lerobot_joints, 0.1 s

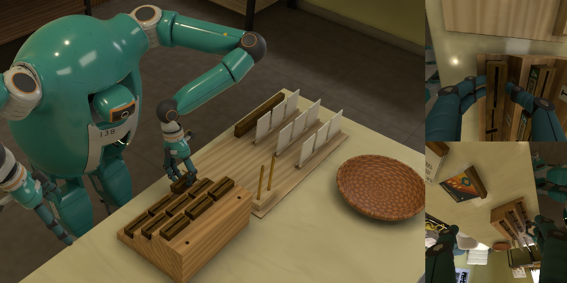R joints 71 119 -56 111 136 -70 -144, 379 -391 1094, 22 42 -88, -89 45 -1, 126, tips 0 -75 146, 12 74 147, -12 74 147. L joints 99 44 -104 135 -124 73 119, 328 83 830, 26 -1 -96, 96 -1 26, 27, tips 0 22 145, 12 -22 146, -12 -22 146. Torso joints 466. Base. Camera 1138 -867 2025, -46 62 -64, 77 63 5
{"right_j1.pos": 71.4, "right_j2.pos": 119.4, "right_j3.pos": -55.6, "right_j4.pos": 110.7, "right_j5.pos": 135.9, "right_j6.pos": -69.5, "right_j7.pos": -143.9, "right_grip.pos": 100, "right_thumb_x.pos": 0.0, "right_thumb_y.pos": -74.9, "right_thumb_z.pos": 145.6, "right_index_x.pos": 11.5, "right_index_y.pos": 73.7, "right_index_z.pos": 146.7, "right_middle_x.pos": -11.5, "right_middle_y.pos": 73.7, "right_middle_z.pos": 146.7, "left_j1.pos": 98.9, "left_j2.pos": 44.3, "left_j3.pos": -103.6, "left_j4.pos": 134.5, "left_j5.pos": -124.3, "left_j6.pos": 72.5, "left_j7.pos": 119.0, "left_grip.pos": 21, "left_thumb_x.pos": 0.0, "left_thumb_y.pos": 21.7, "left_thumb_z.pos": 144.9, "left_index_x.pos": 11.5, "left_index_y.pos": -22.1, "left_index_z.pos": 146.1, "left_middle_x.pos": -11.5, "left_middle_y.pos": -22.0, "left_middle_z.pos": 146.3, "t1.pos": 466.3, "forward.pos": 0.0, "left.pos": 0.0, "turn_left.pos": 0.0}

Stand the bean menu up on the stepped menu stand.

{"right_j1.pos": 71.4, "right_j2.pos": 119.4, "right_j3.pos": -55.6, "right_j4.pos": 110.7, "right_j5.pos": 136.0, "right_j6.pos": -69.5, "right_j7.pos": -144.0, "right_grip.pos": 100, "right_thumb_x.pos": 0.0, "right_thumb_y.pos": -74.9, "right_thumb_z.pos": 145.6, "right_index_x.pos": 11.5, "right_index_y.pos": 73.6, "right_index_z.pos": 146.8, "right_middle_x.pos": -11.5, "right_middle_y.pos": 73.6, "right_middle_z.pos": 146.8, "left_j1.pos": 97.5, "left_j2.pos": 43.2, "left_j3.pos": -104.1, "left_j4.pos": 133.7, "left_j5.pos": -126.2, "left_j6.pos": 72.7, "left_j7.pos": 119.7, "left_grip.pos": 10, "left_thumb_x.pos": 0.0, "left_thumb_y.pos": 6.7, "left_thumb_z.pos": 139.3, "left_index_x.pos": 11.5, "left_index_y.pos": -11.0, "left_index_z.pos": 142.5, "left_middle_x.pos": -11.5, "left_middle_y.pos": -10.0, "left_middle_z.pos": 142.4, "t1.pos": 466.5, "forward.pos": 0.0, "left.pos": 0.0, "turn_left.pos": 0.0}
